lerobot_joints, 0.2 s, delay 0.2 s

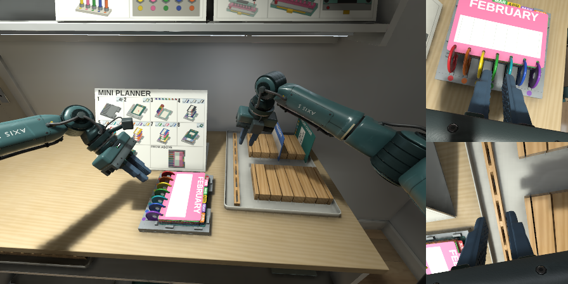R joints 81 32 -70 74 -104 87 49, 606 -174 141, 22 14 -97, -14 -97 -17, 24. L joints 94 46 -102 85 -52 65 -71, 505 145 119, -9 -59 -80, -99 17 -2, 15. Torso joints 346. Base. Head -6 35. Camera 117 -9 491, 81 -9 -57, -11 -99 0
{"right_j1.pos": 80.6, "right_j2.pos": 31.6, "right_j3.pos": -69.8, "right_j4.pos": 74.1, "right_j5.pos": -104.0, "right_j6.pos": 87.2, "right_j7.pos": 48.9, "right_grip.pos": 22, "left_j1.pos": 93.7, "left_j2.pos": 45.9, "left_j3.pos": -101.7, "left_j4.pos": 85.2, "left_j5.pos": -52.3, "left_j6.pos": 65.1, "left_j7.pos": -71.3, "left_grip.pos": 14, "t1.pos": 345.5, "forward.pos": 0.0, "left.pos": 0.0, "turn_left.pos": 0.0, "pan.pos": -6.0, "tilt.pos": 35.1}

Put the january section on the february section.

{"right_j1.pos": 84.9, "right_j2.pos": 33.2, "right_j3.pos": -71.5, "right_j4.pos": 59.2, "right_j5.pos": -108.4, "right_j6.pos": 85.5, "right_j7.pos": 33.5, "right_grip.pos": 22, "left_j1.pos": 93.7, "left_j2.pos": 45.8, "left_j3.pos": -101.7, "left_j4.pos": 85.2, "left_j5.pos": -52.3, "left_j6.pos": 65.1, "left_j7.pos": -71.3, "left_grip.pos": 14, "t1.pos": 345.5, "forward.pos": 0.1, "left.pos": 0.2, "turn_left.pos": 0.0, "pan.pos": -5.9, "tilt.pos": 35.1}
